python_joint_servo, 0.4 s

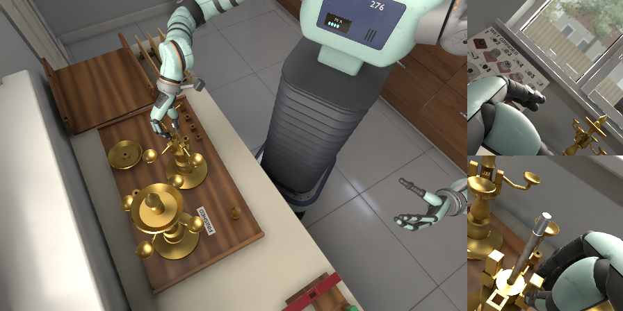R joints 32 55 -20 108 68 -86 86, 535 -282 205, 9 31 -95, 95 -31 -1, 6, tips 13 28 104, 17 49 105, 3 45 105. L joints -2 74 -25 106 20 42 108, 415 291 250, 17 -98 9, -98 -18 -9, 81, tips 13 10 103, 18 -89 104, 3 -89 105. Torso joints 284. Camera 807 71 829, -43 -24 -87, -53 85 2
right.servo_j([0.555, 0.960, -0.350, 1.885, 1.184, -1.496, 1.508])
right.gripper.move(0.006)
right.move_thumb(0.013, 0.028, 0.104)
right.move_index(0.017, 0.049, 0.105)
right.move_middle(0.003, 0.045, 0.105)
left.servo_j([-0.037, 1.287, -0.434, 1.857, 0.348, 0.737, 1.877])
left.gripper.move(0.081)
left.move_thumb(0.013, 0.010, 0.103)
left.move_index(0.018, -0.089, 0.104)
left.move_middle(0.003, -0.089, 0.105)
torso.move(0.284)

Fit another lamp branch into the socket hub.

right.servo_j([0.585, 0.981, -0.338, 1.752, 1.390, -1.342, 1.049])
right.gripper.move(0.000)
right.move_thumb(0.015, 0.043, 0.099)
right.move_index(0.017, 0.040, 0.101)
right.move_middle(0.003, 0.041, 0.104)
